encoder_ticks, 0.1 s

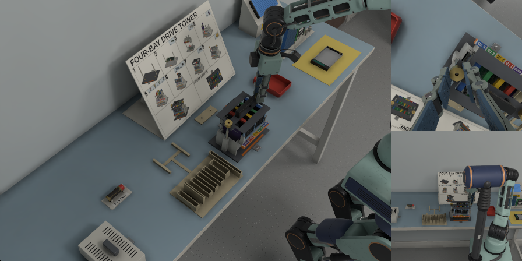R joints 20 26 51 103 157 -62 163, 463 160 151, 0 0 -100, -83 56 0, 23. Torso joints 278. Base. Camera -147 1064 1212, 45 -46 -76, -68 -73 4
2281,2341,2634,3225,3840,1348,3907,23,278,0,0,2048

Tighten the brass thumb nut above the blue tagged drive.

2279,2342,2633,3223,3839,1347,3909,14,278,0,0,2048
